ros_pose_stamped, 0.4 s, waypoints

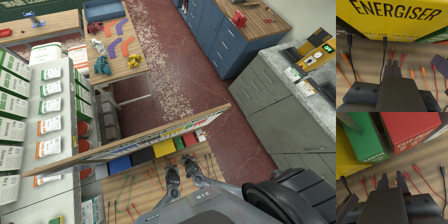R 160 -150 86, 35 -8 -93, -23 -97 0, 26. L 144 -13 82, 35 -5 -93, -12 -99 1, 4. Base. Camera 213 -19 1061, 34 -12 -93, -33 -94 0
right_pose: {position: {x: 0.1600, y: -0.1497, z: 0.0864}, orientation: {x: 0.977, y: -0.113, z: 0.181, w: 0.019}}
right_gripper: {position: 0.0261}
left_pose: {position: {x: 0.1440, y: -0.0130, z: 0.0818}, orientation: {x: 0.981, y: -0.061, z: 0.181, w: 0.015}}
left_gripper: {position: 0.0041}
base: {forward: 0.0000, left: 0.0000, turn_left: 0.000}

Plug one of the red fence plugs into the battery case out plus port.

right_pose: {position: {x: 0.1600, y: -0.1496, z: 0.0864}, orientation: {x: 0.977, y: -0.114, z: 0.182, w: 0.020}}
left_pose: {position: {x: 0.1536, y: -0.0147, z: 0.0480}, orientation: {x: 0.982, y: -0.056, z: 0.181, w: 0.014}}
left_gripper: {position: 0.0071}
